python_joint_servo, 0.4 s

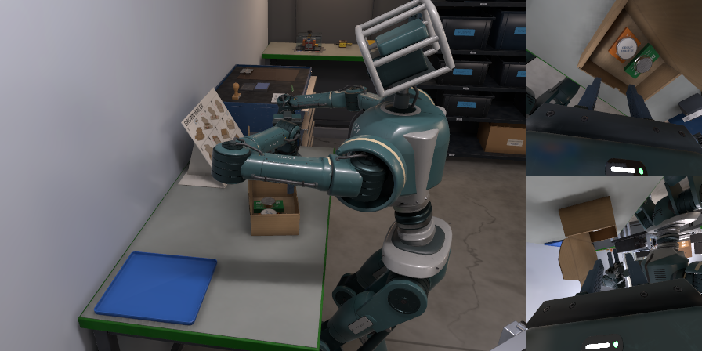R joints 77 47 -89 52 -29 108 -111, 470 -269 173, -45 81 -37, -87 -49 -1, 40. L joints 99 30 -98 125 -93 71 -28, 344 23 160, 10 -22 -97, 82 -54 21, 47. Torso joints 385. Base. Camera -172 1141 863, 41 -77 -48, -88 -47 -1
right.servo_j([1.352, 0.823, -1.553, 0.905, -0.508, 1.876, -1.945])
right.gripper.move(0.040)
left.servo_j([1.721, 0.520, -1.712, 2.181, -1.626, 1.234, -0.490])
left.gripper.move(0.047)
torso.move(0.385)
base.move(0.000, 0.000, 0.000)

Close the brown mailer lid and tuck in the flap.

left.servo_j([1.722, 0.519, -1.712, 2.181, -1.626, 1.235, -0.490])
base.move(-0.011, -0.041, 0.087)
